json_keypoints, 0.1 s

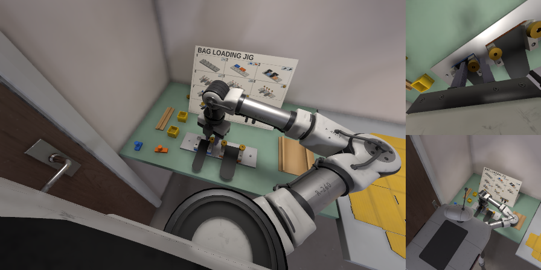R 582 78 876, 0 0 -100, -36 -93 0, 30. Base. Camera 241 20 1376, 57 16 -81, 27 -96 0
{"arm": {"points": [582.3, 78.0, 996.5, 590.7, 101.6, 876.5, 572.7, 54.7, 876.5]}, "base": [0.0, 0.0, 0.000]}

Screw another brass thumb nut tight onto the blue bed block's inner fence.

{"arm": {"points": [583.1, 76.7, 997.1, 577.4, 102.2, 877.3, 586.5, 52.9, 876.9]}, "base": [0.1, 0.1, 0.000]}
